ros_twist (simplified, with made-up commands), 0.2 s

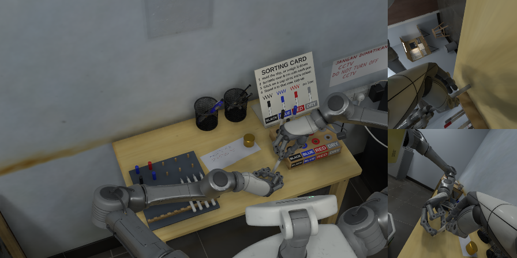R 482 -216 135, -3 35 -94, 18 92 34, 2, tips 17 41 134, 26 59 135, 6 60 135, -11 43 67. L 477 -177 51, 56 -77 -31, 83 54 17, 18, tips 16 -34 134, 25 -67 135, 7 -68 135, -11 -41 69. Base. Camera -451 394 1602, 60 -20 -77, -35 -94 -3

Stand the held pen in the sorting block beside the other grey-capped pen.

right_twist: {linear: {x: 0.000, y: 0.000, z: 0.000}, angular: {x: 0.00, y: 0.00, z: 0.00}}
right_gripper: {position: 0.000}
right_thumb: {thumb_x: 0.000, thumb_y: 0.000, thumb_z: 0.000}
right_index: {index_x: 0.000, index_y: 0.000, index_z: 0.000}
right_middle: {middle_x: 0.001, middle_y: -0.006, middle_z: -0.005}
right_ring: {ring_x: 0.000, ring_y: 0.005, ring_z: -0.009}
left_twist: {linear: {x: -0.040, y: 0.050, z: 0.040}, angular: {x: 0.00, y: 0.00, z: 0.00}}
left_gripper: {position: 0.018}
left_thumb: {thumb_x: 0.000, thumb_y: 0.000, thumb_z: 0.000}
left_index: {index_x: 0.000, index_y: 0.000, index_z: 0.000}
left_middle: {middle_x: 0.000, middle_y: 0.000, middle_z: 0.000}
left_ring: {ring_x: 0.000, ring_y: 0.000, ring_z: 0.000}
cmd_vel: {linear: {x: 0.000, y: 0.000}, angular: {z: 0.00}}
